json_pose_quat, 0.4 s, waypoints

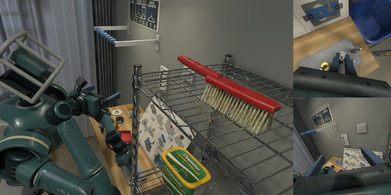R 325 -84 500, 63 77 -7, 77 -63 0, 110. L 450 -54 36, 45 -21 -87, -42 -91 0, 16. Base. Camera 332 -787 850, 19 86 -47, 98 -19 5
{"right": {"position": [0.325, -0.084, 0.500], "rotation": [0.292, -0.661, -0.313, -0.616], "gripper": 0.110}, "left": {"position": [0.450, -0.054, 0.036], "rotation": [0.056, 0.944, -0.209, 0.248], "gripper": 0.016}, "base": [0.000, 0.000, 0.000]}

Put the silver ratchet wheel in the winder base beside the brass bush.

{"left": {"position": [0.450, -0.053, 0.035], "rotation": [0.053, 0.943, -0.216, 0.248], "gripper": 0.031}}
